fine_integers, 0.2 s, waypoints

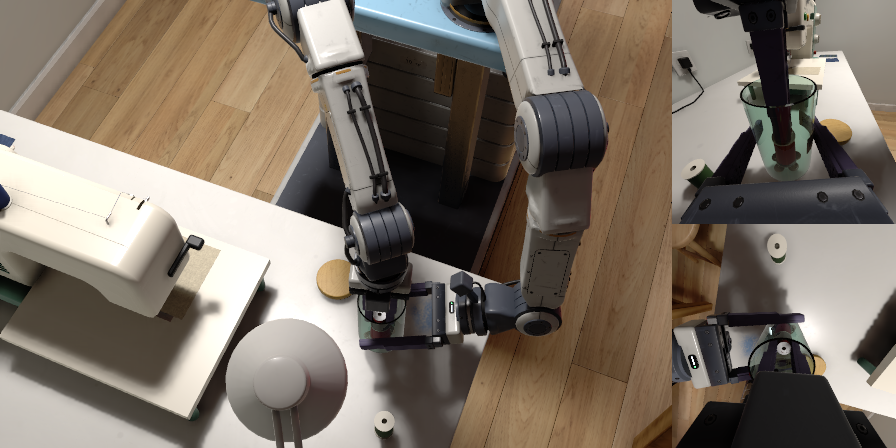R 722 192 111, 0 0 -100, 26 -97 0, 19. L 728 178 90, 33 -91 -26, -94 -34 0, 68. Camera 1147 350 1150, -45 -23 -86, -39 92 -4
72215,19233,11130,31128,4050,-8,1904,72766,17769,9034,16800,-11828,12911,6804

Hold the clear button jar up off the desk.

72234,19258,11094,31137,4053,13,916,72758,17772,9060,16804,-11828,12911,5000
